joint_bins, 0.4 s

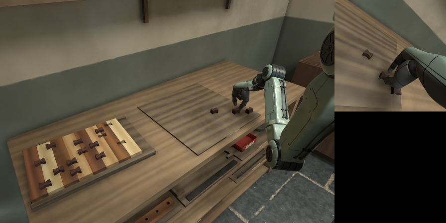R joints 56 10 115 19 -89 -25, 442 -377 62, 5 -2 -100, 90 -42 5, 8, tips 19 37 148, 21 76 150, 8 52 89, -13 48 79. Torso joints 600. Base. Camera 89 557 649, 56 -61 -56, -74 -67 0

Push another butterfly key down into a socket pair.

127 124 120 128 139 125 19 128 128 128 128 128 128 128 128 128 128 128 128 128 128 128 128
